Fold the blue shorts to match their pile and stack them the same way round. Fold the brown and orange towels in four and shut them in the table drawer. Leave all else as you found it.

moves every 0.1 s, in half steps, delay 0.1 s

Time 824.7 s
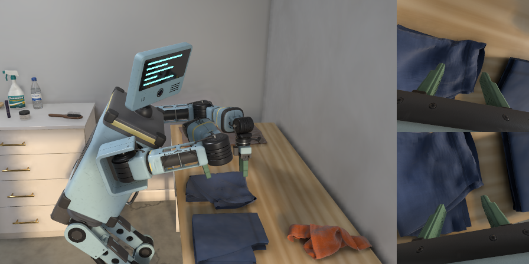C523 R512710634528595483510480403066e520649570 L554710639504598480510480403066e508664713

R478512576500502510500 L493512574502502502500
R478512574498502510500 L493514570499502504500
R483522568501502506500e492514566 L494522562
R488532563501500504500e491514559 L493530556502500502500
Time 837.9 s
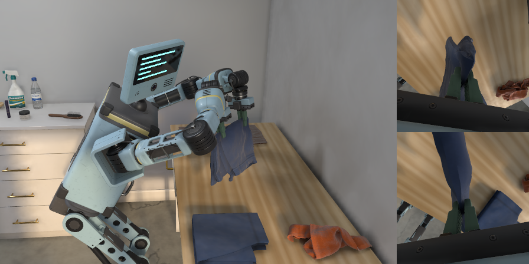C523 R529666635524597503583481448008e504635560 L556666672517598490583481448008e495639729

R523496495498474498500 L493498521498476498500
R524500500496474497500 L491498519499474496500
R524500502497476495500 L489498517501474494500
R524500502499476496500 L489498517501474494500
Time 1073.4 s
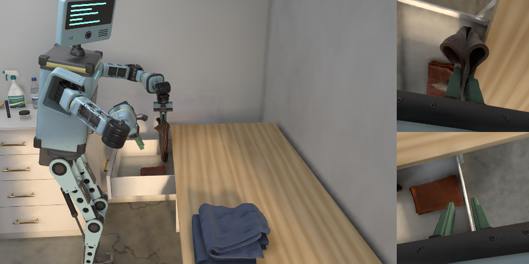C523 R433709700539592504510500401030e419658621 L453717793500600500599500510010e403654851

L488546500
L476526498
L470518497
L468518497
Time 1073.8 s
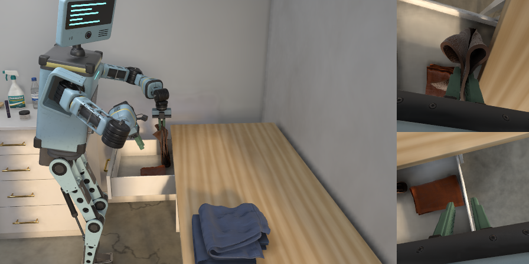C523 R433709700539592504510500401030e419658621 L449724793500600500599500510010e401657852

L470518497
L470520497
L468524497
L466528497
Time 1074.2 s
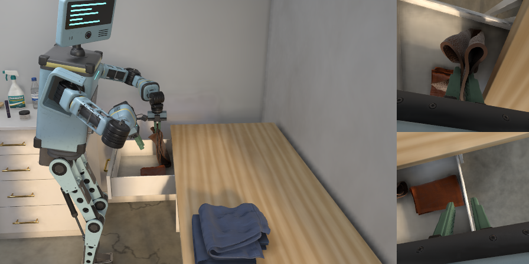C523 R433709700539592504510500401030e419658621 L442729793500600500599500511010e398659853

L466532497
L466532497e489508506
L464532494
L466530497
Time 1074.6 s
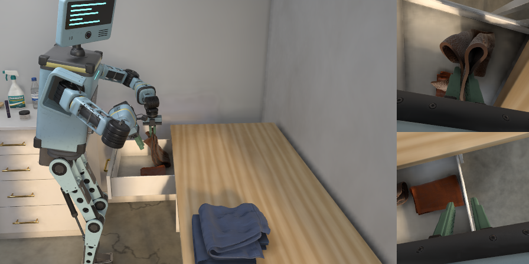C523 R433709700539592504510500401030e419658621 L435736792500600500599500511010e395662854

L466530497
L466532497
L466532497
L466532497
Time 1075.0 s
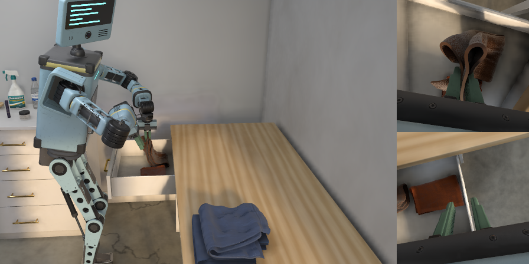C523 R433709700539592504510500401030e419658621 L428743791500600500599500511010e392666855

L468532497
L468534497
L470534497
L470534497
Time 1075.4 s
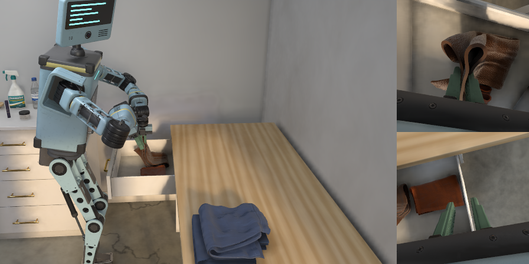C523 R433709700539592504510500401030e419658621 L421750790500600500599500510010e389669855

L470532497
L470532495
L470534495
L470536497
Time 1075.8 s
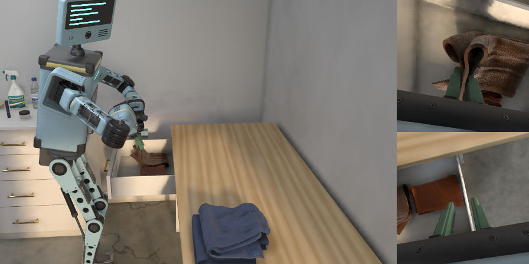C523 R433709700539592504510500401030e419658621 L415758790500600500599500510010e386673855

L470534497
L470534497
L470534497
L472532498
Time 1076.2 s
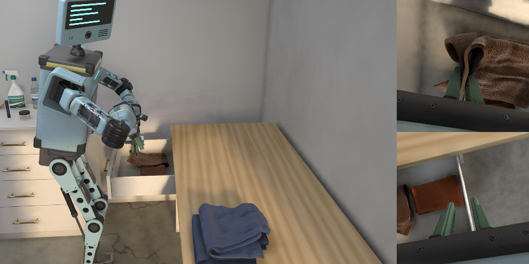C523 R433709700539592504510500401030e419658621 L408765789500600501599500511010e383677854

L482518497
L494506499
hold
hold
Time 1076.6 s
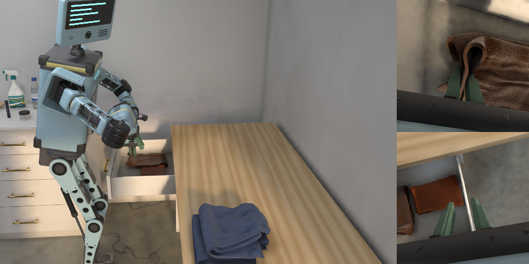C523 R433709700539592504510500401030e419658621 L406768789500600500599500510010e382679853

hold
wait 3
L496502499500500500514
L492504499500500500526
L488502500499500504500
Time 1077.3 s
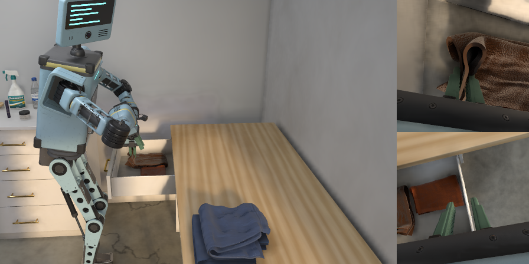C523 R433709700539592504510500401030e419658621 L405768789500600501599500510026e382679853

L490500500498500510513
L490500498498500512500
L490500496498500512500
L494500499499500508500
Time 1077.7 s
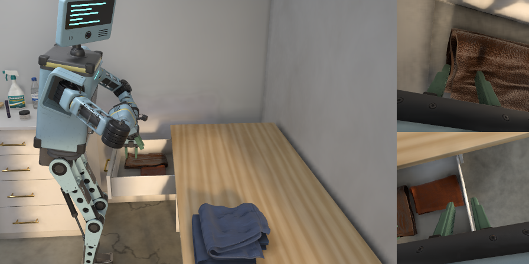C523 R433709700539592504510500401030e419658621 L403768788493600499599507510046e383679853

hold
hold
hold
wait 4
L492496499501500508500e510494498
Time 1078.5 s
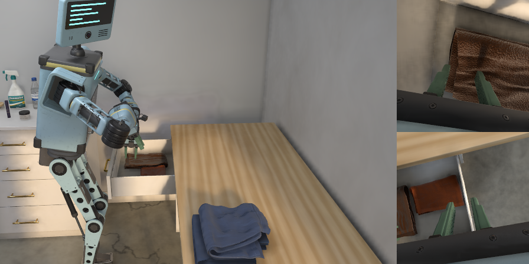C523 R433709700539592504510500401030e419658621 L403768788491600499599509510046e383679853

L482492499500500514500
L480488497498500516500
L482486497498500516500
R500500500 L490476498
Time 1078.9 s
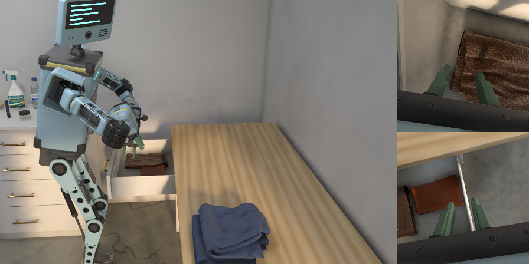C523 R433709700539592504510500401030e419658621 L399766788480598498597520510046e385677853

L496464499500500500500
L500458500501500496500
L502456500501500494497
L508448499502500490500
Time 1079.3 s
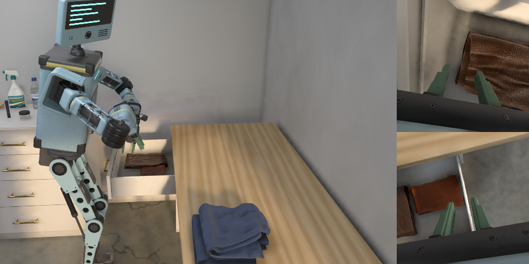C523 R433709700539592504510500401030e419658621 L398757788482598498598518510043e384674856

L514440498502500486500
L519436497502500484500
L519436497502500484497
L519436497500500484500
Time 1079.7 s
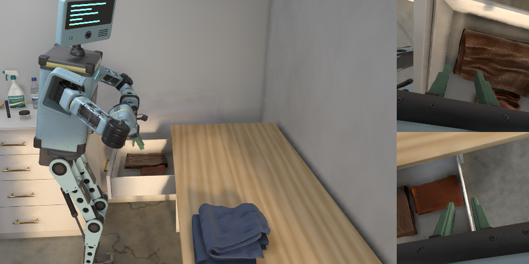C523 R433709700539592504510500401030e419658621 L402744787493600500599507510040e384669859

L521436497500500484495e511472510
L530436489503500478500
L538436480505500470495
L542438474503500468500
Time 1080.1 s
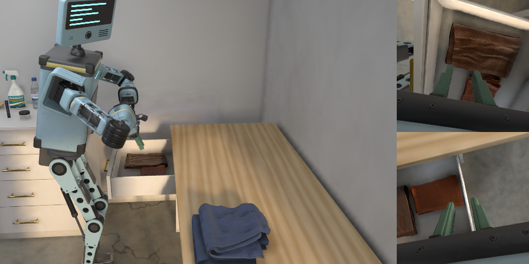C523 R433709700539592504510500401030e419659621 L408730785510599502599489510030e388665859

L540444476503500470500
L525464486501500480500
L509488495
hold
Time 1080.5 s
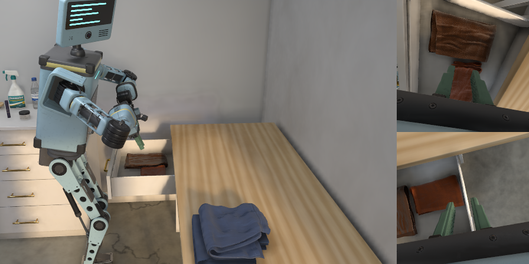C523 R433709700539592504510500401030e419659621 L414722782525597502596475510030e391664857

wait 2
B499498500
B495494500
B491489500
B488484500
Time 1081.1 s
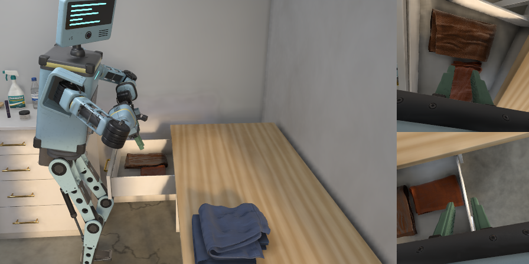C523 R432709699539592504510500401030e417659619 L413722780525597502596475510030e390664854

B485479500
B481475500
B479472500
B477469500
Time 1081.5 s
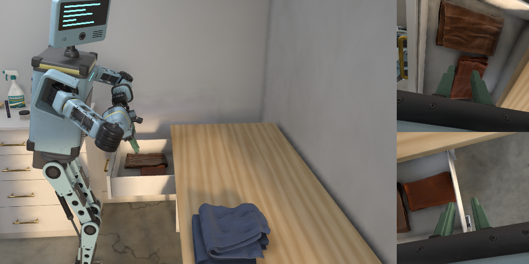C523 R426709689539592504510500401030e410659608 L407722770525597502596475510030e383664843

B475466500
B473465500
B473464500
B472463500
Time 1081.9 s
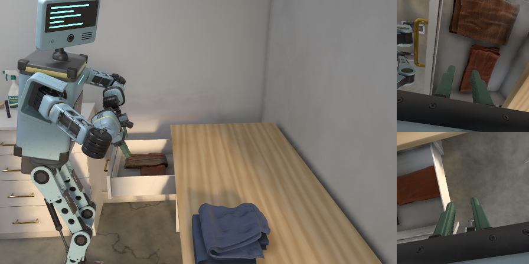C523 R416709673539592504510500401030e401659591 L397722754525597502596475510030e374664827

B472462500
B472463500
B473465500
B475466500
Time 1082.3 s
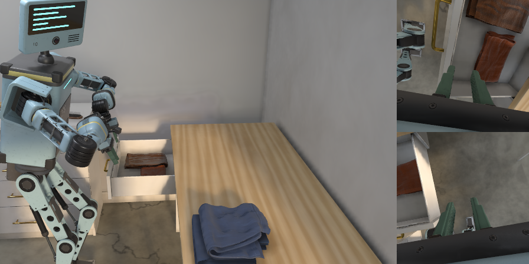C523 R406709655539592504510500401030e390659574 L386722736525597503596475510030e363664810

B477468500
B479471500
B481475500
B484479500
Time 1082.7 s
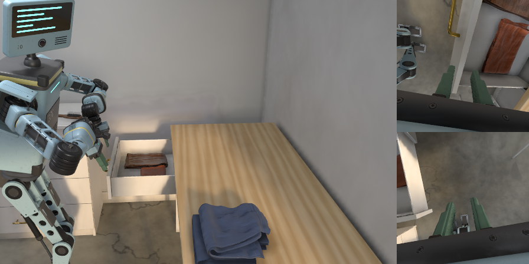C523 R397709641539592504510500401030e382659560 L378722722525597503596475510030e355664796

B487483500
B490487500
B494492500
B497497500
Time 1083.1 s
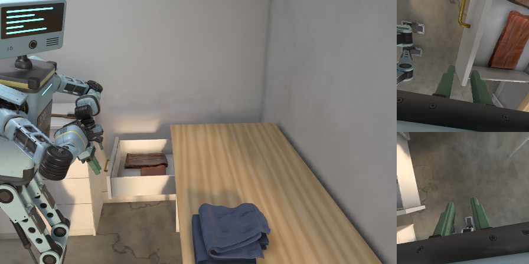C523 R393709633539592504510500401030e378659554 L373722714525597503596475510030e351664789

hold
hold
hold
hold
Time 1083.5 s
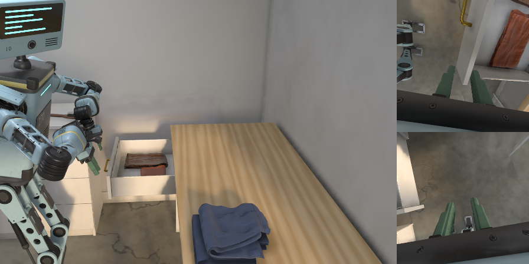C523 R393709634539592504510500401030e378659554 L373722715525597502596475510030e351664790

L501520508496502497492
L503542519493502495485
L505552523491502495500
L503550521491504495494
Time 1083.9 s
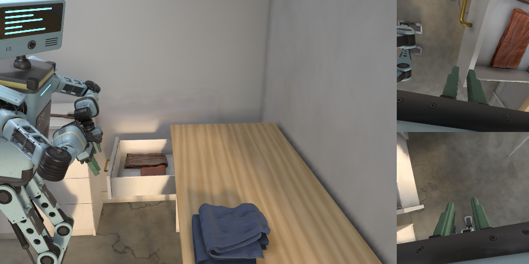C523 R393709633539592504510500401030e378659554 L374728717527596499596473510015e345665793

L503550519491504495500
L505550519491502495500
L508554524489504492500
L512558528487504492492
